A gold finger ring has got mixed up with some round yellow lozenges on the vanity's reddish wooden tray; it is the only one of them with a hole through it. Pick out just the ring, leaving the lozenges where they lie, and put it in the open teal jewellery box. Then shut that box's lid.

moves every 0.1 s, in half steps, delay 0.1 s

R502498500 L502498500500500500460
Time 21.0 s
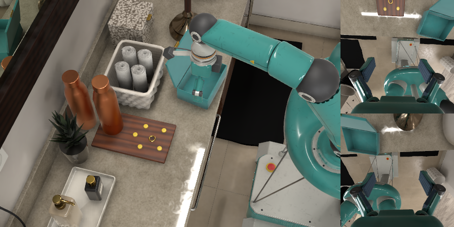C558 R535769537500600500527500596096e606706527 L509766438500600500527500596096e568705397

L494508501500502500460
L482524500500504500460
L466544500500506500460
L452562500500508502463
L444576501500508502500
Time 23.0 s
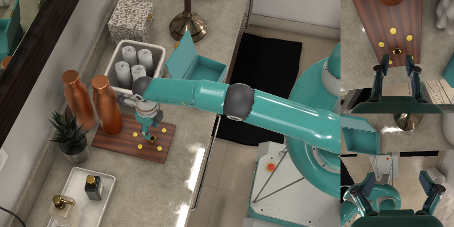C558 R535769537500600500527500596096e606706527 L468828439499600501546500589039e531747411

hold
hold
L502494500
L502492500
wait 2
L502500500
L500516500
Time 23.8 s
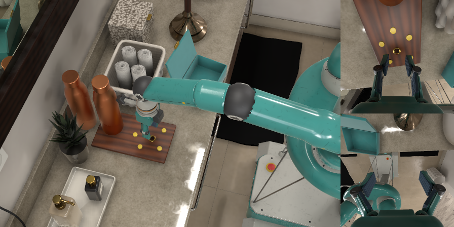C558 R535769537500600500527500596096e606706527 L468827439499600501546500589039e531746411

L500532500
L500544500
L502546500
L500538500
L500524500
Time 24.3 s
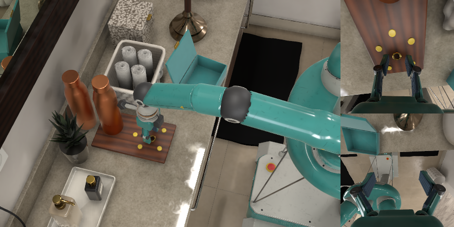C558 R535769537500600500527500596096e606706527 L468836439499600501546500589039e530751411

hold
L502500500
L502496500500500500482
hold
hold
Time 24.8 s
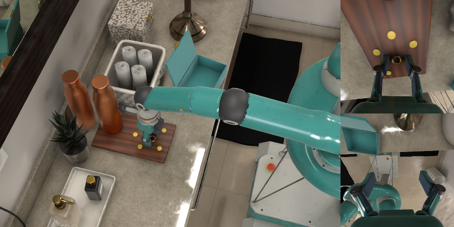C558 R535769537500600500527500596096e606706527 L468840439499600501546500589038e529753412

hold
hold
hold
L502480500
L502460502
L507440507
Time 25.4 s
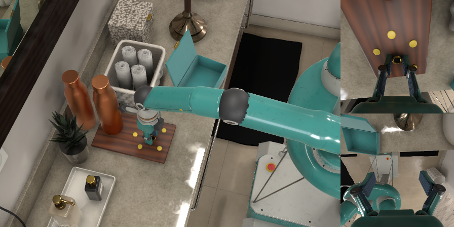C558 R535769537500600500527500596096e606706527 L468839439499600501546500589024e529752412

L516432516
L535440538
L552456560
L561472571
L562482575500498500500
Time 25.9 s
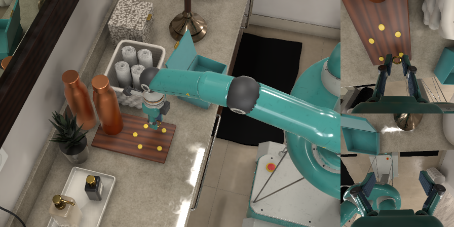C558 R535769537500600500527500596096e606706527 L474825447498600501546500589024e534741414

L564488577
L566488576
L568492576
L570494574
L570496574
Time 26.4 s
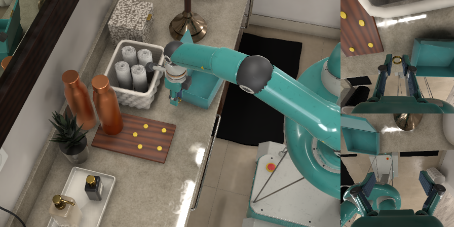C558 R535769537500600500527500596096e606706527 L491822467498600500545501589024e542733424

L568496572
L561500565
L553500556
L539500541502498500500
L526498527
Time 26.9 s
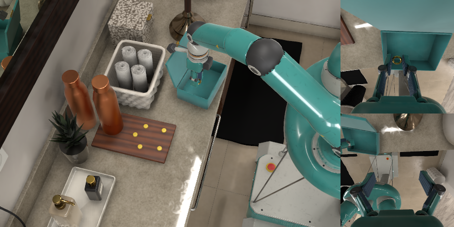C558 R535769537500600500527500596096e606706527 L508822486498600500545500589024e548731434

L514498512
hold
hold
hold
L502514502
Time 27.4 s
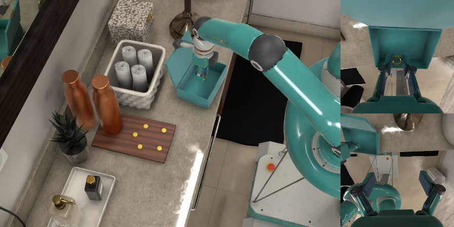C558 R535769537500600500527500596096e606706527 L512822489498600501545500590024e550730437

L502532504
L502554504
L503564506
L505562505
L503550506
